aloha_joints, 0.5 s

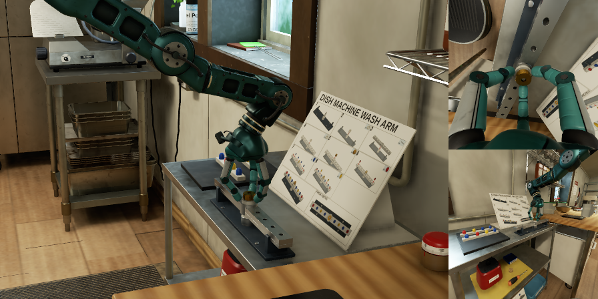R joints 12 49 25 5 -110 7, 543 -90 84, 7 -1 -100, 94 -33 7, 35, tips 0 -26 152, 22 13 153, -23 13 152. Torso joints 836. Base. Camera -250 -1240 621, 51 81 -29, 85 -53 1
[0.213, 0.861, 0.436, 0.090, -1.915, 0.128, 0.24, 0.000, -0.026, 0.152, 0.022, 0.013, 0.153, -0.023, 0.013, 0.152, 0.836, 0.000, 0.000, 0.000]

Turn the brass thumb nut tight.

[0.212, 0.857, 0.446, 0.092, -1.921, 0.135, 0.17, 0.000, -0.021, 0.153, 0.017, 0.010, 0.153, -0.019, 0.011, 0.152, 0.836, 0.000, 0.000, 0.000]
